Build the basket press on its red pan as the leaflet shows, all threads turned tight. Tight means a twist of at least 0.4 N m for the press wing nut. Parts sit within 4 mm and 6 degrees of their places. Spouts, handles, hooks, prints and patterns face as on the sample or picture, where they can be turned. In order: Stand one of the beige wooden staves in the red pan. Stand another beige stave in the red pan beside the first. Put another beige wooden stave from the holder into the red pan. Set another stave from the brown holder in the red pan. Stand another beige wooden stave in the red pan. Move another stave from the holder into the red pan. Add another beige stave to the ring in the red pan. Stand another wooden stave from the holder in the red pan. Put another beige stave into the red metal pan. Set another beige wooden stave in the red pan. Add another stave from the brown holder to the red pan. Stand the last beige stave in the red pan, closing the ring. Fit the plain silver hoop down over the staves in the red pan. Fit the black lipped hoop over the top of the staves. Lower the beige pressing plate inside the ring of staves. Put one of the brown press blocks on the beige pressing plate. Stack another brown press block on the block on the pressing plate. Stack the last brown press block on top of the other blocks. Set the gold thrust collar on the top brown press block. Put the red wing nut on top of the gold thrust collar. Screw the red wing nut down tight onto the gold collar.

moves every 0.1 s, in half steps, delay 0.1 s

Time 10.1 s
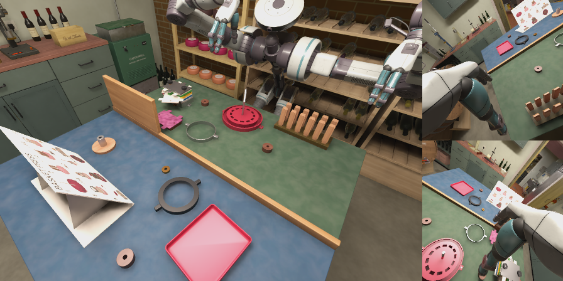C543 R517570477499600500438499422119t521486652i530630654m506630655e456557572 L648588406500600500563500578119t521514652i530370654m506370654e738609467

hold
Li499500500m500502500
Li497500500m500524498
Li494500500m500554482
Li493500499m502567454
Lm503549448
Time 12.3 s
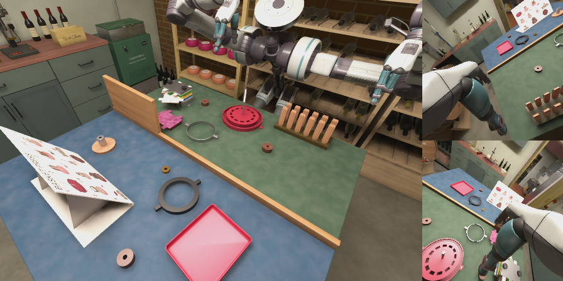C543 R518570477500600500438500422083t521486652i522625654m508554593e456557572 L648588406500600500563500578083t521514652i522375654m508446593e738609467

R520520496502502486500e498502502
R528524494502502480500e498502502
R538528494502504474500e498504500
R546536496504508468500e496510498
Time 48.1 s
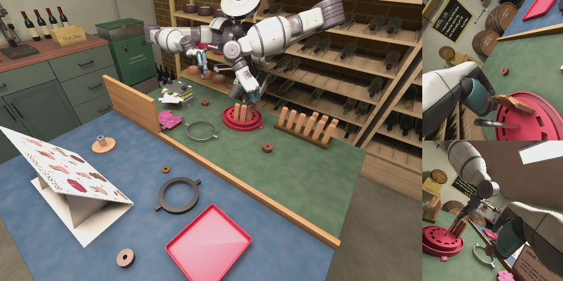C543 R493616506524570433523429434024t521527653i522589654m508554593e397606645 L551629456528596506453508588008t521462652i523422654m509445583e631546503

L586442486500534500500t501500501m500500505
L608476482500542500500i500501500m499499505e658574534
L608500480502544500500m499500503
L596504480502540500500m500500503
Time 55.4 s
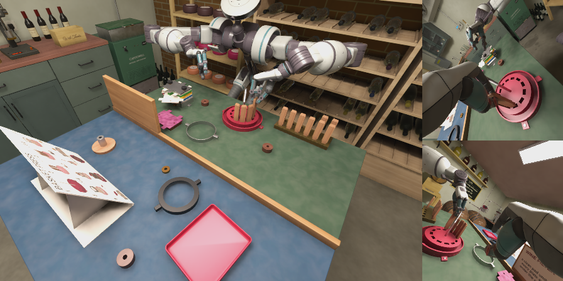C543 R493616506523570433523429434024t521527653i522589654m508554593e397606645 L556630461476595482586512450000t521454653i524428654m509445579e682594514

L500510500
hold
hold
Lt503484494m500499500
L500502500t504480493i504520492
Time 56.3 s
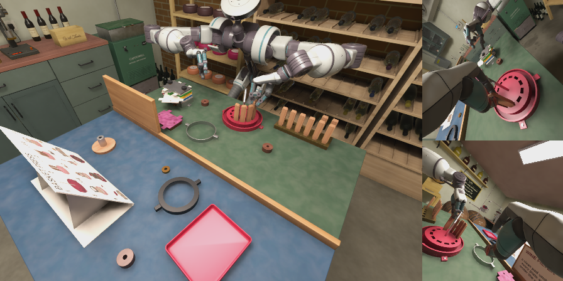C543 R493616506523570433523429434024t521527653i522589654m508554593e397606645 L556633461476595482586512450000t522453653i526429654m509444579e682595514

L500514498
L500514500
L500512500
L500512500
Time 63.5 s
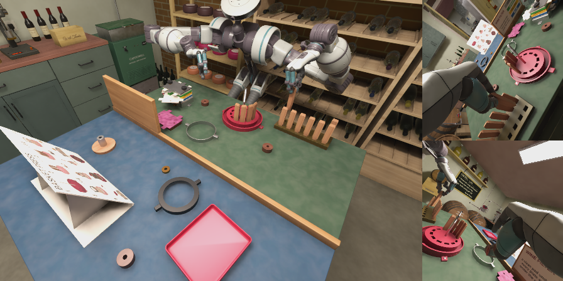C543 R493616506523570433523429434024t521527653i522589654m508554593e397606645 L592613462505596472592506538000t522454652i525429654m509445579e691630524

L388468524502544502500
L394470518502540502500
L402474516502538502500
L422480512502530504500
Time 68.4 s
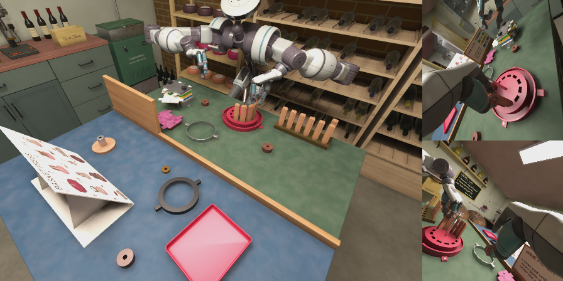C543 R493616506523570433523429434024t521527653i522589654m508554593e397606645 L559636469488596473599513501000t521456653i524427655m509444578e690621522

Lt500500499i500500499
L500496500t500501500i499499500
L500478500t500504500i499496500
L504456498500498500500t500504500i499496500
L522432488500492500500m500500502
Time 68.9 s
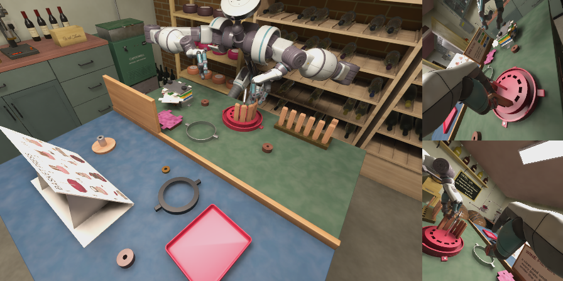C543 R493616506523570433523429434024t521527653i522589654m508554593e397606645 L560633469488596473599513501003t521458652i524424655m509444578e690620521

L544424476500484500500t501503500i500499500m500501506
L576446460500472498500t501502501m500501505
L602482448502464498500m500501509
L616506440502458498500i500499500m500500506
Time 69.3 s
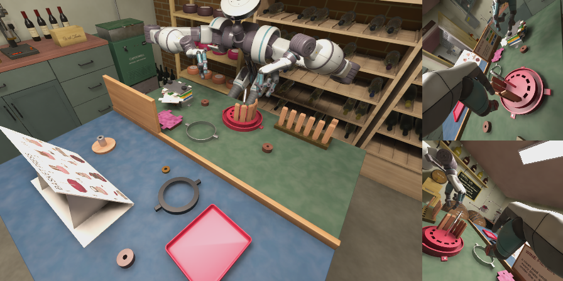C543 R493616506524570433523429434024t521527653i522589654m508554593e397606645 L571621463492596472598512515007t521461653i524422655m509445583e691626523

L618512438500458496500m500499505e510568530
L616510440500456496500m500500503e508554528
L616510440500456496500m499500503e508540526
L616512440502458496500e506534522
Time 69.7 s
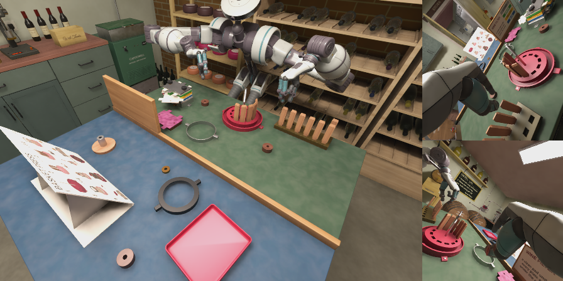C543 R493616506523570433523429434024t521527653i522589654m508554593e397606645 L595623450501596472589511543008t521462653i524421655m509446590e693639529

L618512440502458496500m500500502
L616512438500456496500
L616512440500456494500
L608510444500460494500
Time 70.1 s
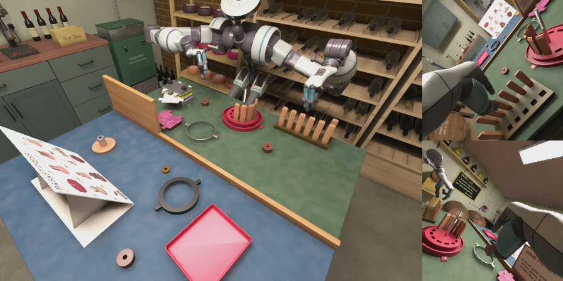C543 R493616506523570433523429434024t521527653i522589654m508554593e397606645 L620625438510596475573510568008t522462653i524421655m509446592e693644532

L598508448500464496500
L576508458500472496500
L552506472500480496500
L526502486
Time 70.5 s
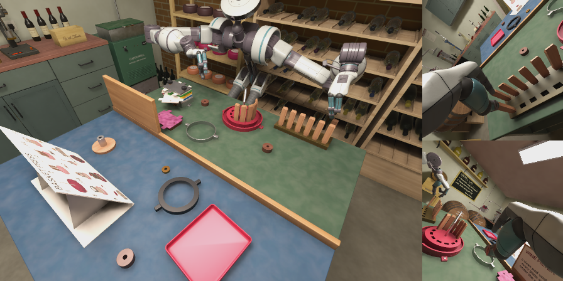C543 R493616506523570433523429434024t521527653i522589654m508554593e397606645 L638627428517596480556507583008t522462653i524421655m509446592e694645533

hold
hold
hold
L500514502
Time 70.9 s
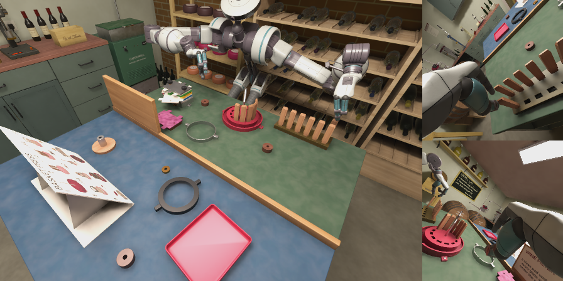C543 R493616506523570433523429434024t521527653i522589654m508554593e397606645 L640627427519596480554507584008t522462653i524421655m509446592e694645533

L500526504498498500500
L500534504
L500534502t500498500i500501500e504516516
L500532500t500495500i500504500
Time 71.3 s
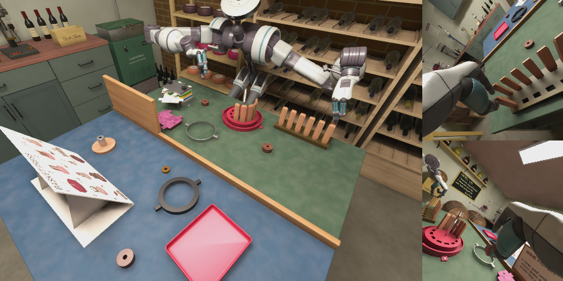C543 R493616506523570433523429434024t521527653i522589654m508554593e397606645 L640632428519596479553508584008t522462653i524421655m509446592e694649536

L498528500t500495500
L498516502t500495500i501504500
Lt500495500i501504500
L500500500t500495500i501504500
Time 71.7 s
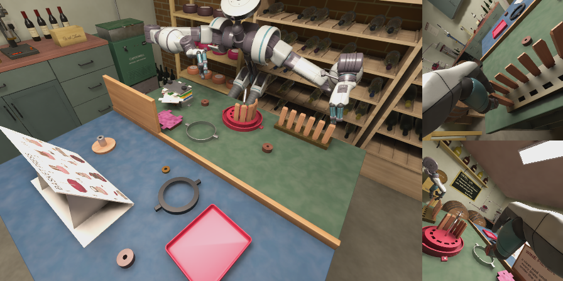C543 R493616506523570433523429434024t521527653i522589654m508554593e397606645 L640637428519596479553508584000t522456653i524426655m509446592e694650538

Lt500499500i499500500
L500498500t501493497i501507497m500500499
L498482502t501487495i502514495m500501496
L492460506500502500500t502482493i503518493
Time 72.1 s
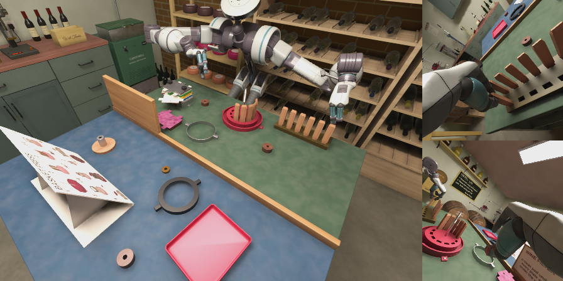C543 R493616506523570433523429434024t521527653i522589654m508554593e397606645 L640636428519596479553508584000t522455653i524426655m509446592e694650537

L474442524500506500500i503516494m500500496
L456438544500510500500i503516494m500500496
L436448564500514500500m500500496
L422462578502516500500m500500496
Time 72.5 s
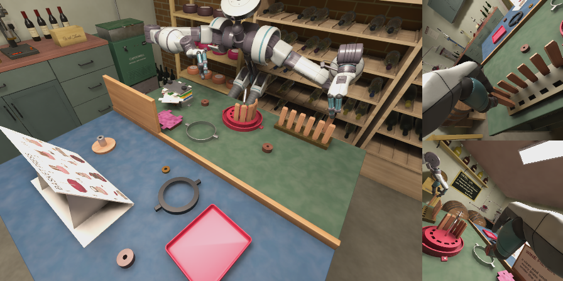C543 R493616506523570433523429434024t521527653i522589654m508554593e397606645 L634625434518596478557508582000t522453653i525428654m509446587e694645534

L414472582502518500500
L410472582502518500500m500500496
L406472576502518502500
L404472572502520502500e498454480
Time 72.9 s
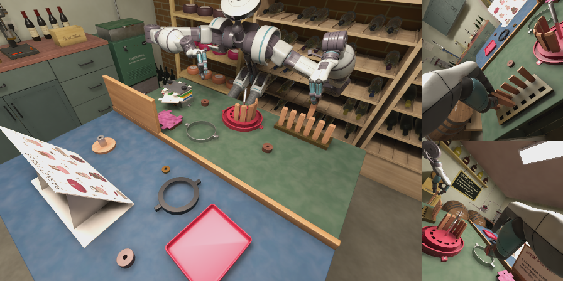C543 R493616506523570433523429434024t521527653i522589654m508554593e397606645 L616619451516596476567508574000t522453653i525428654m509446582e693642531

L400472566502520502500m500499498
L396472560502520500500
L392472552502520502500
L388470546502520502500m500499499
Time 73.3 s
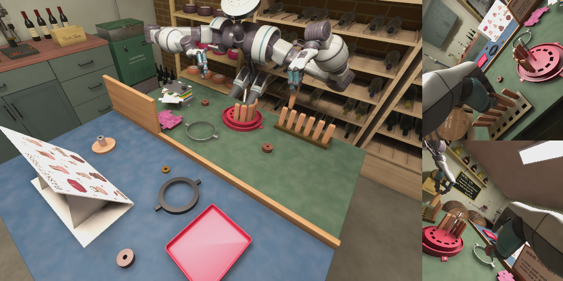C543 R493616506523570433523429434024t521527653i522589654m508554593e397606645 L595613464513596474577507564000t522453653i525428654m509445580e692628525

L388470540502518502500
L388472538502518502500
L394476534502518502500
L406478528502516502500
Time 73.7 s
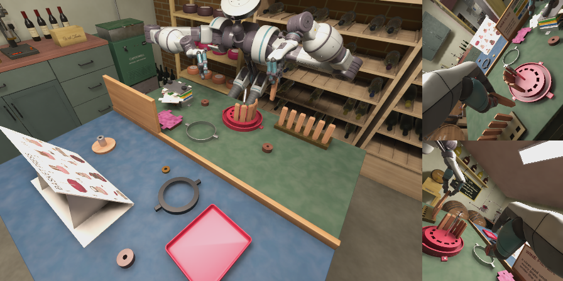C543 R493616506523570433523429434024t521527653i522589654m508554593e397606645 L572607473509596474584506554000t522453652i525428654m509444579e688605518

L428482520500512504500
L452488514500508504500
L476496506
hold
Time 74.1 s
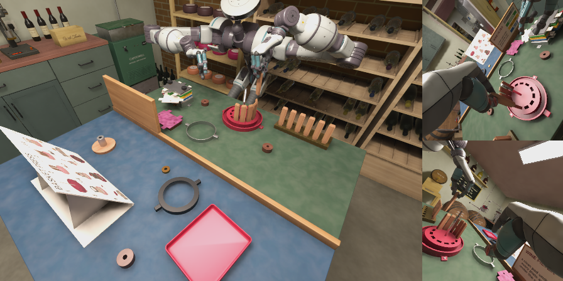C543 R493616506523570433523429434024t521527653i522589654m508554593e397606645 L559604477507596474588506547000t522453652i525428654m509444579e684593516

hold
L500498500
hold
L500498500500502500500
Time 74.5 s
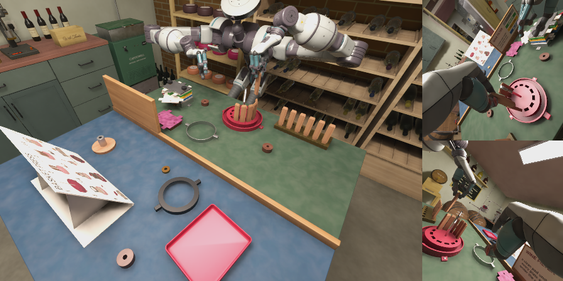C543 R493616506523570433523429434024t521527653i522589654m508554593e397606645 L558604477506596474588507547000t522453652i525428654m509444579e684593516

L500500500
hold
L500504500500498500500
L504524500498494504500
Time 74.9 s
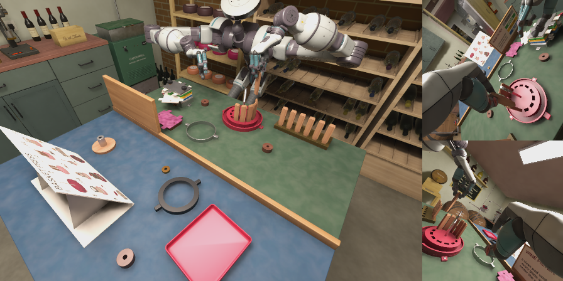C543 R493616506523570433523429434024t521527653i522589654m508554593e397606645 L558604477506596474588507547000t522453652i525428654m509444579e684593516

L506548502494492508500
L506574500
L504588500498498504500
L500590500
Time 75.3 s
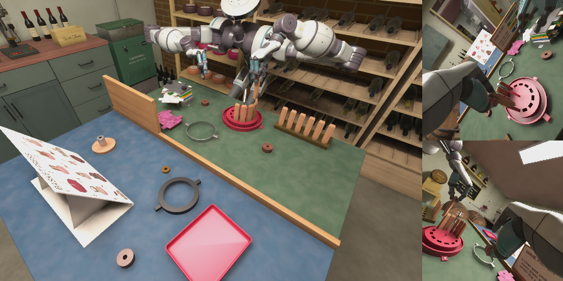C543 R493616506523570433523429434024t521527653i522589654m508554593e397606645 L559615477504596472586511550000t522453652i525428654m509444579e687605517

L498582502
L498556502
L500536502
L500522500
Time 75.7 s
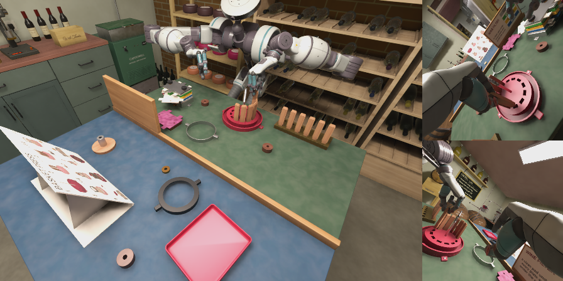C543 R493616506523570433523429434024t521527653i522589654m508554593e397606645 L559630477503596472586512550000t522453652i525428654m509444579e689613519

L500520500
L500512500
hold
hold
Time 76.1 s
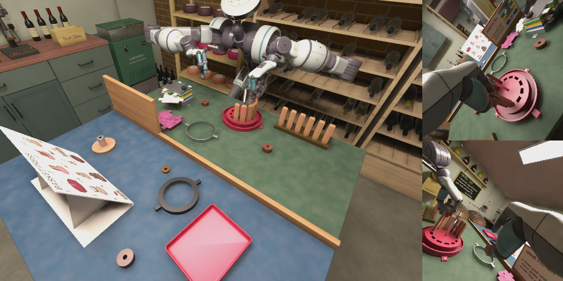C543 R493616506523570433523429434024t521527653i522589654m508554593e397606645 L559633477503596472586512550000t522453652i525428654m509444579e689615520

Lt503480493i503520492
L500504500t505470487i506530486
L500510500t505468486i506532485
L500514500
L500514500
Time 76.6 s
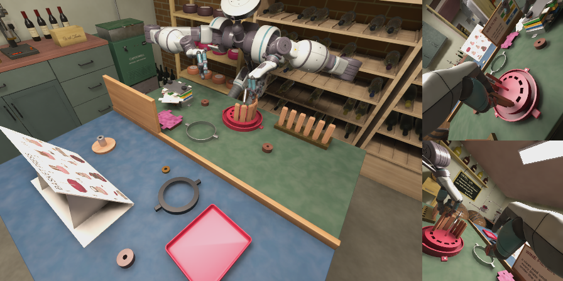C543 R493616506523570433523429434024t521527653i522589654m508554593e397606645 L559634477503596472586512550000t522453652i524428654m509444579e689615520

L500514500
L500514500
L500512500
L500512500
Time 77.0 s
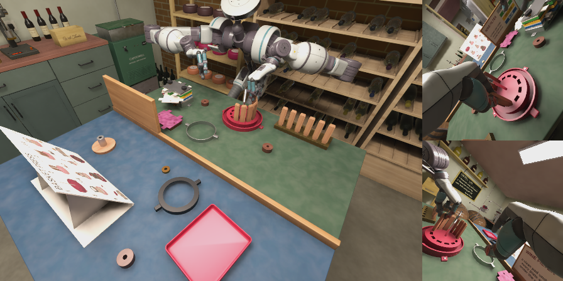C543 R493616506523570433523429434024t521527653i522589654m508554593e397606645 L559636477503596472586512550000t521453652i524428654m509444579e690617520

L500510500
L500510500
L500512498
L500502498
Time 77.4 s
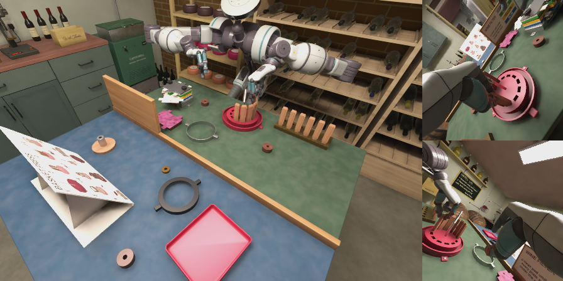C543 R493616506523570433523429434024t521527653i522589654m508554593e397606645 L559637477503596471586513550000t521452652i524428654m509444579e690617520

hold
L500502498
hold
hold
hold
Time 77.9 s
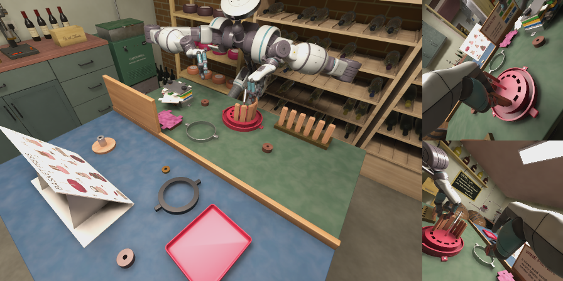C543 R493616506523570433523429434024t521527653i522589654m508554593e397606645 L559637477503596472586512550000t521452652i524428654m509444579e690617520

Lt505471488i505529487
L500500498t502487495i502514495
Lt500501500i499500500
Li499500500
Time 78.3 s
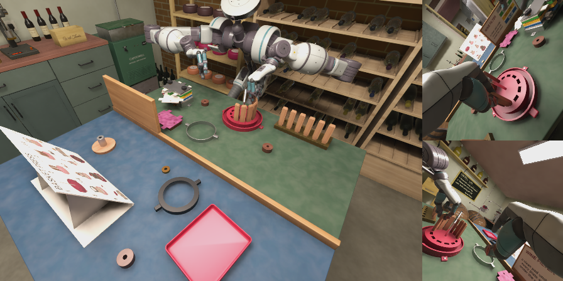C543 R493616506523570433523429434024t521527653i522589654m508554593e397606645 L559637477503596472586512550000t521454653i524427654m509444579e690617520

Li500499500
L500496500t501500500
L500482500t500501500i499499500
L502464498t500504499i499496499
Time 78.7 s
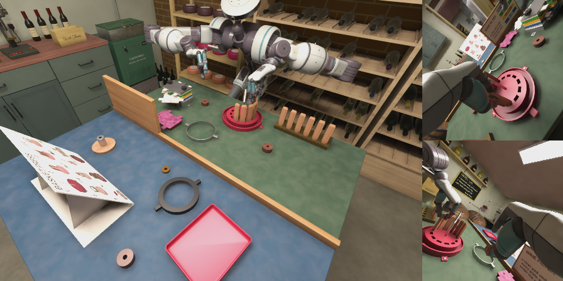C543 R493616506523570433523429434024t521527653i522589654m508554593e397606645 L559636477503596472586512550000t521456653i524425655m509444579e690616520

L510438492500496498500
L524426482500488498500t500503500m500500501
L550446460502476498500t500504501i500499501m500502505
L576482440502468498500m500501509
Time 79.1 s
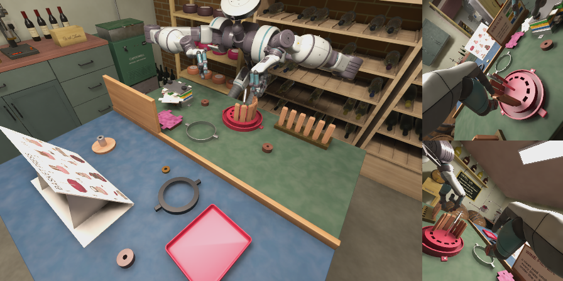C543 R493616506524570433523429434024t521527653i522589654m508554593e397606645 L564623473506596472581511557006t521459652i523422654m509445580e689612519

L590508428502462496500m500501506
L590516428502460496500
L582516434502462496500m500500503
L570514442502468496500
